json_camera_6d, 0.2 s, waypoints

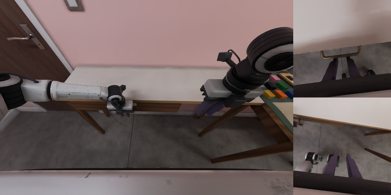R 232 60 393, 0 56 83, 100 2 -1, 30. L -141 116 651, 0 51 86, 100 2 -1, 30. Base. Head 0 52. Camera 1276, 0 -62 -79
{"right": {"position": [0.232, 0.060, 0.393], "rotation": [0.025, -0.830, 0.557, 1.000, 0.021, -0.014], "gripper": 0.030}, "left": {"position": [-0.141, 0.116, 0.651], "rotation": [0.018, -0.859, 0.512, 1.000, 0.017, -0.005], "gripper": 0.030}, "base": [0.000, 0.000, 0.000], "head": [0.000, 0.909]}

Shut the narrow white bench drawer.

{"right": {"position": [0.232, 0.059, 0.394], "rotation": [0.025, -0.829, 0.558, 1.000, 0.021, -0.014], "gripper": 0.030}, "left": {"position": [-0.142, 0.117, 0.650], "rotation": [0.023, -0.866, 0.500, 1.000, 0.021, -0.010], "gripper": 0.030}, "base": [0.000, 0.000, 0.000], "head": [0.000, 0.909]}
